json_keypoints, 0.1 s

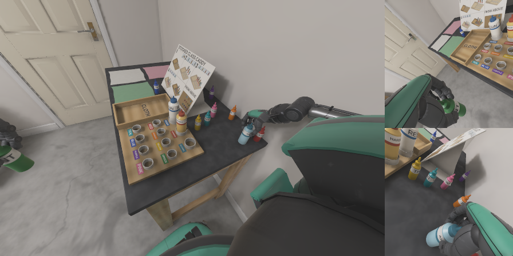R 291 -501 83, 0 -1 -100, 97 -26 0, 33, tips 15 24 124, 21 71 125, 4 72 125, -12 67 122, -28 69 110. L 444 169 246, 1 0 -100, -91 42 -1, 24, tips 15 -26 125, 21 -64 126, 4 -65 125, -12 -59 122, -28 -61 109. Base. Head -35 40. Camera 120 -48 486, 55 -43 -71, -56 -82 7
{"right": {"points": [290.3, -500.0, 203.4, 265.0, -494.0, 83.3, 316.3, -507.6, 83.5], "thumb": [15.1, 23.7, 124.1], "index": [21.4, 71.3, 125.2], "middle": [3.7, 72.1, 125.2], "ring": [-12.4, 66.7, 121.9], "little": [-27.6, 68.7, 109.5]}, "left": {"points": [442.5, 169.2, 365.7, 423.6, 178.5, 245.5, 463.6, 159.8, 245.9], "thumb": [15.5, -25.7, 124.5], "index": [21.4, -64.3, 125.6], "middle": [4.4, -65.4, 125.1], "ring": [-12.3, -58.6, 121.7], "little": [-27.7, -60.6, 109.2]}, "base": [0.0, 0.0, 0.000], "head": [-0.602, 0.699]}

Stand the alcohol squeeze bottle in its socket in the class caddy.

{"right": {"points": [290.4, -500.1, 206.6, 272.1, -495.9, 86.5, 309.3, -505.7, 86.7], "thumb": [16.2, 37.8, 120.9], "index": [21.0, 62.7, 123.5], "middle": [3.9, 67.4, 124.1], "ring": [-12.5, 67.0, 121.9], "little": [-27.6, 68.1, 109.5]}, "left": {"points": [442.6, 169.2, 365.8, 430.5, 175.3, 245.6, 456.9, 162.9, 245.9], "thumb": [16.0, -30.9, 123.5], "index": [20.6, -61.7, 124.8], "middle": [4.6, -63.2, 124.3], "ring": [-12.3, -59.0, 121.7], "little": [-27.7, -60.5, 109.2]}, "base": [0.1, -0.2, 0.000]}
